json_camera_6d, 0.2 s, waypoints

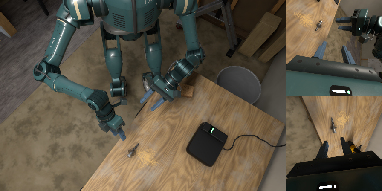R -102 168 810, 29 73 62, 75 23 -61, 40. L 21 37 806, -65 68 34, -76 -57 -31, 50. Camera 954, 1 -38 -92
{"right": {"position": [-0.102, 0.168, 0.810], "rotation": [0.591, -0.645, 0.484, 0.755, 0.229, -0.615], "gripper": 0.040}, "left": {"position": [0.021, 0.037, 0.806], "rotation": [0.020, 0.461, -0.887, -0.757, -0.573, -0.314], "gripper": 0.050}}

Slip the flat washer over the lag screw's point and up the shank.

{"right": {"position": [-0.103, 0.159, 0.806], "rotation": [0.590, -0.648, 0.481, 0.755, 0.232, -0.613], "gripper": 0.040}, "left": {"position": [0.021, 0.037, 0.806], "rotation": [0.020, 0.460, -0.887, -0.756, -0.574, -0.315], "gripper": 0.050}}
